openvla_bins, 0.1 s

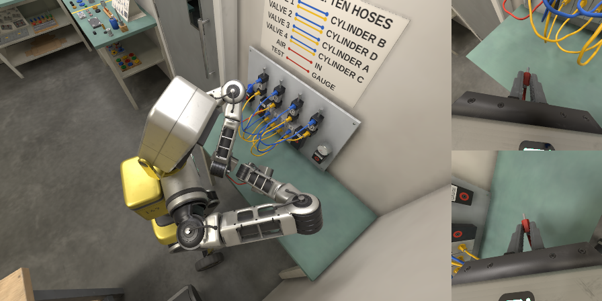R 216 154 937, 68 33 66, -33 94 -13, 15. L 14 13 1014, 19 -27 94, 87 48 -4, 15. Base. Camera 986, -5 -53 -84

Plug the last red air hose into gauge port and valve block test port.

136 127 129 135 122 116 1 138 134 121 130 130 141 0 128 128 128
